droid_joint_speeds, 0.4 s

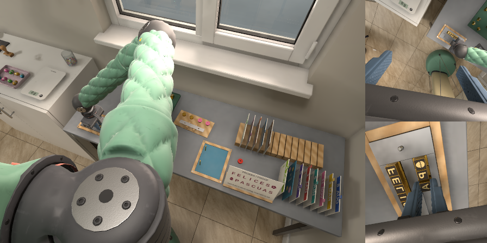R joints 79 -1 -130 88 77 -50 -155, 593 180 797, -1 0 -100, -95 31 1, 15. L joints 114 69 -100 112 102 -98 44, 678 425 1415, 0 0 -100, 0 -100 0, 110. Torso joints 914. Base. Camera 46 -337 1783, 51 7 -85, 7 -100 -4

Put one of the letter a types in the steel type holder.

[-0.01, -0.01, -0.01, -0.01, -0.03, 0.00, 0.02, 1.00, 0.00, 0.00, 0.00, 0.00, 0.00, 0.00, 0.00, 0.00, 0.000, 0.000, 0.000, 0.000]
